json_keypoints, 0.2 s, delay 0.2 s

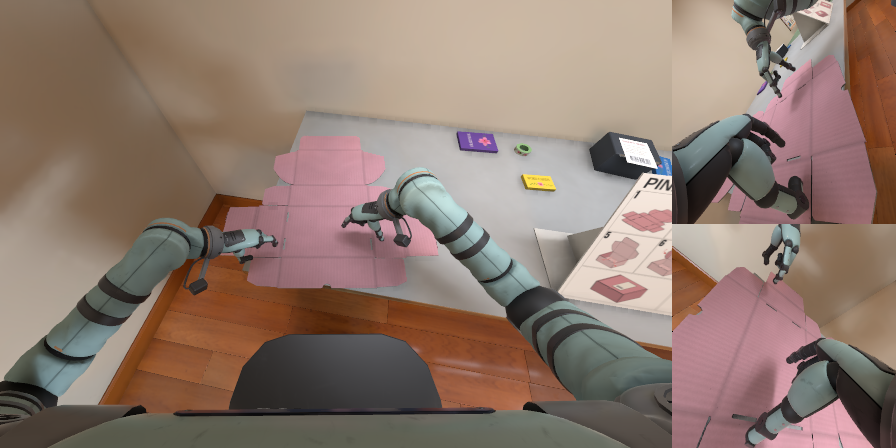R 425 -68 59, -2 -5 -100, 41 91 -5, 61, tips 13 -11 103, 13 89 103, 5 37 63. L 372 174 56, 10 -17 -98, -51 84 -20, 31, tips 13 -12 91, 13 -73 103, 6 -37 62. Base. Head 0 52. Camera 127 0 582, 52 0 -85, -1 -100 0
{"right": {"points": [428.3, -62.9, 178.6, 408.5, -105.3, 60.9, 442.1, -31.5, 56.7], "thumb": [12.7, -10.6, 103.2], "index": [13.1, 89.4, 103.5], "middle": [4.9, 37.0, 62.5]}, "left": {"points": [359.4, 194.4, 173.5, 358.8, 195.7, 50.9, 384.5, 153.0, 60.8], "thumb": [13.2, -11.5, 91.4], "index": [12.9, -73.0, 102.9], "middle": [5.7, -36.8, 62.2]}, "base": [0.0, 0.0, 0.000], "head": [-0.007, 0.902]}

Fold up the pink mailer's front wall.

{"right": {"points": [475.9, 7.7, 175.1, 469.0, -33.3, 55.3, 482.2, 47.3, 54.8], "thumb": [12.6, -10.3, 103.3], "index": [13.0, 89.4, 103.5], "middle": [4.9, 37.0, 62.4]}, "left": {"points": [288.4, 167.6, 154.9, 299.8, 139.7, 37.6, 311.6, 111.6, 50.1], "thumb": [13.7, -18.7, 89.0], "index": [13.4, -62.3, 94.6], "middle": [5.5, -36.9, 60.9]}}
